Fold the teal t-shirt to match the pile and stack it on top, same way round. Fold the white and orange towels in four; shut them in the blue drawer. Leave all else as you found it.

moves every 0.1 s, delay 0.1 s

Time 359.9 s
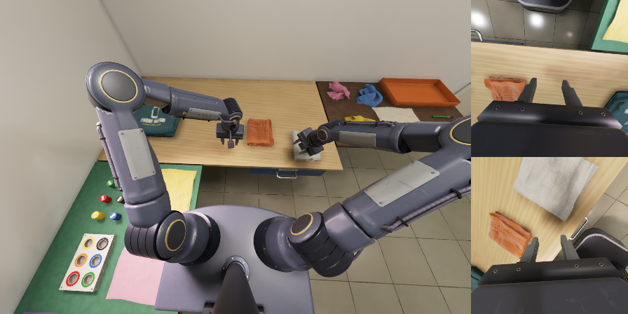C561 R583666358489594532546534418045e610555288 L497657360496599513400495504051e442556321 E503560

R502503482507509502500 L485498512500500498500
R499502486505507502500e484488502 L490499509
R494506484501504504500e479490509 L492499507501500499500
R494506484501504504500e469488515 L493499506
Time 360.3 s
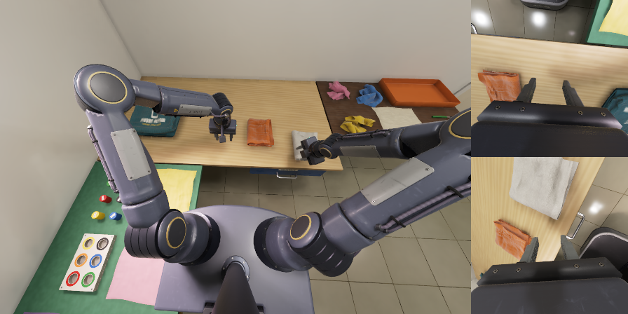C561 R584667351492590542534542416045e603548287 L491656365498599513400498504054e437557320 E503560

R501504487505507501497e461488519 L491499508501500499500
R505505482508510500500e466493520 L488499512501500498500
R506509476509511501500e478502522 L488499512
R504513473509512502500e489511526
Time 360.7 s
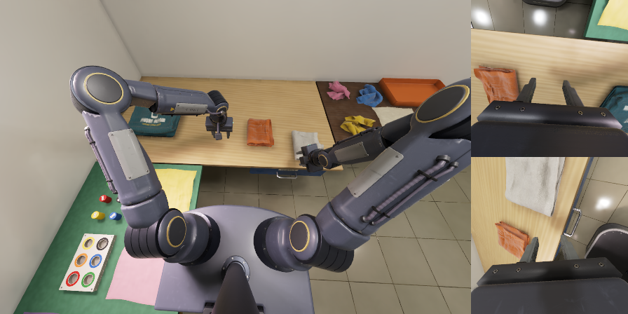C561 R583670344492587548525548416043e590544293 L488656369500599514400499504054e434558320 E503560

R502515474509512503500 L499499501
R501515478509512503500
R500516480509512503500
R499517483509512503500
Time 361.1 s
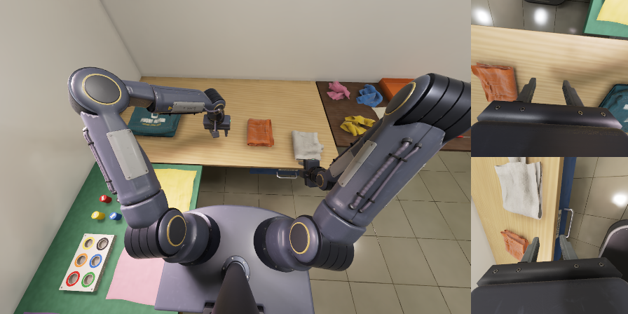C561 R584676334498581559509559420042e588550304 L486656371501599514400500504054e433558320 E503560

R499516487509509503500
R499517490509505502500
R499518492509501500497
R497520493509500499500
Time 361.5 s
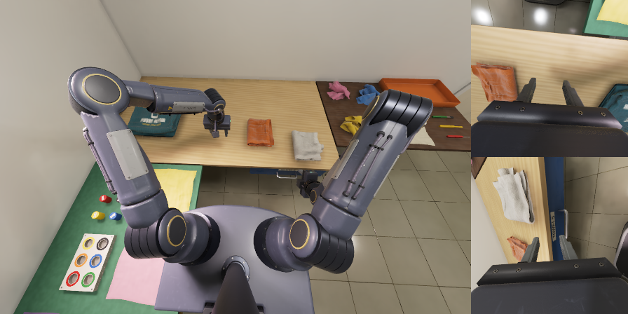C561 R584683329503573569497569427042e595569317 L486656371501599514400500504054e433558320 E503560

R496522494509500499500
R495524494509500500500
R494525494509500500500
R494527494509500500500
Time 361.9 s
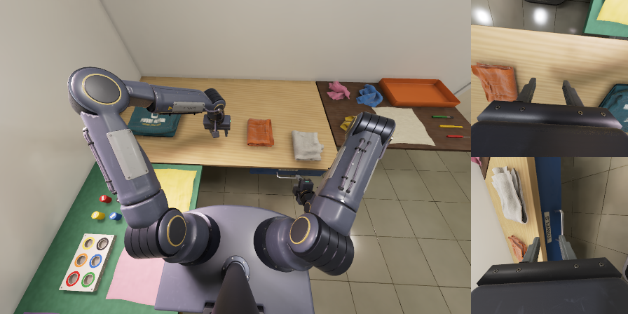C561 R583692326504564577497577436039e601593324 L486656371501599514400500504054e433558320 E503560

R493528496509500499500
R493529498509500499500
R494524498508500500500
R497512498
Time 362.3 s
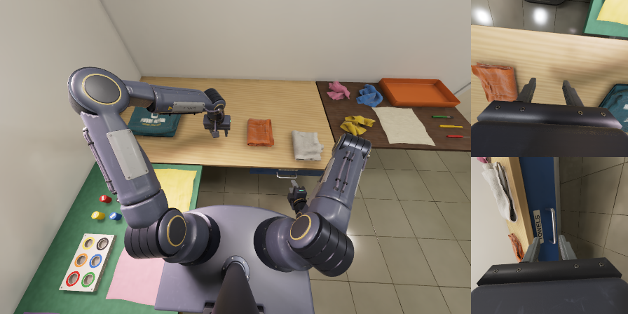C561 R580704325504553584498585447039e604619324 L486656371501599514400500504054e433558320 E503560

hold
R499499500
hold
R500501503500500500497
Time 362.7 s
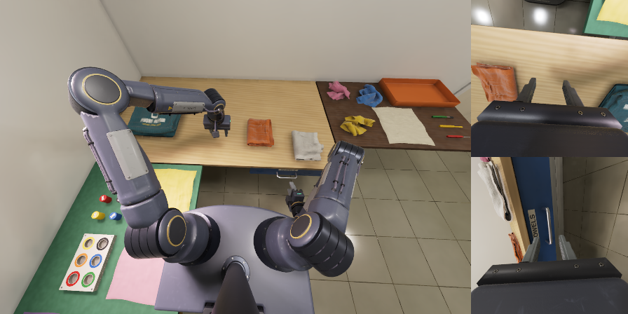C561 R580707324504550586497587450039e604625323 L486656371500599514400500504054e433558320 E503560

R501506511
R501511517
R501512518
R500511517500500499497
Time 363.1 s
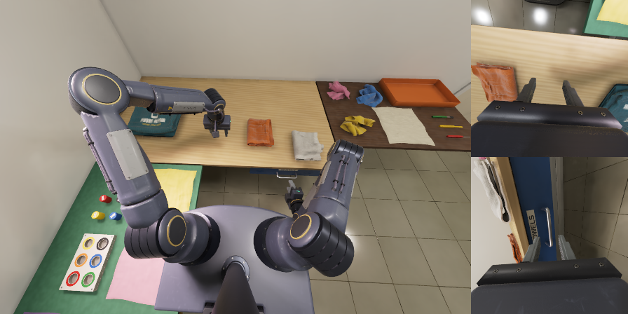C561 R580710329504550587497587450036e603624324 L486656371500599514400500504054e433558320 E503560

R500510516
R500509515
R501509516
R501508515
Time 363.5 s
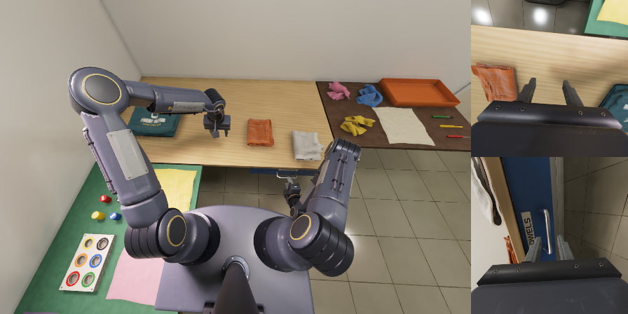C561 R580714336504550587498587450033e601623326 L486656371500599514400500504054e433558320 E503560

R501508514
R500507512
R500505510
R500502506
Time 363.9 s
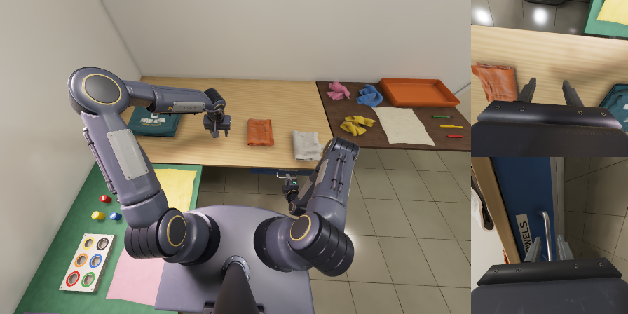C561 R580718342504550587498587450033e600623327 L486656371500599514400500504054e433558320 E503560

hold
hold
R500500499500500500468
hold
hold
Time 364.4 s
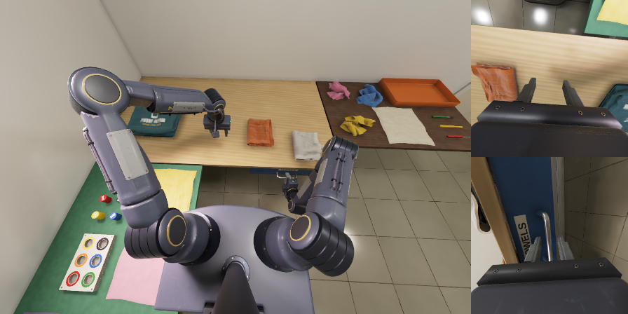C561 R581719344504550586498587450033e599623327 L486656371500599514400500504054e433558320 E503560

R499499499
hold
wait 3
R499500496
R499500493
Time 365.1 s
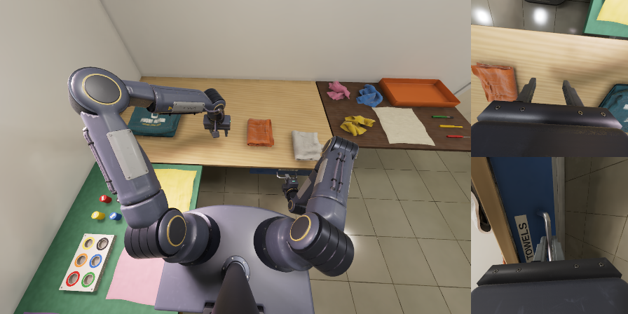C561 R581719344504550587498587450010e599623327 L486656371500599514400500504054e433558320 E503560

R499500490
R498499487499500501500
R498499486
R498499487e505504496
